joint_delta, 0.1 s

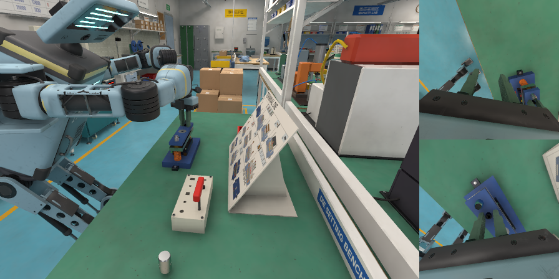R joints 119 14 -84 86 -92 95 18, 527 -21 116, 1 1 -100, 81 -59 0, 19. L joints 130 44 -89 113 -80 94 115, 463 182 166, 0 -1 -100, 71 -71 1, 45. Torso joints 367. Base. Camera 506 -919 449, 13 90 -42, 99 -14 0

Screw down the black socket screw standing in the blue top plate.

R499501499499502499203500 L500499500499500500500500 B500500500
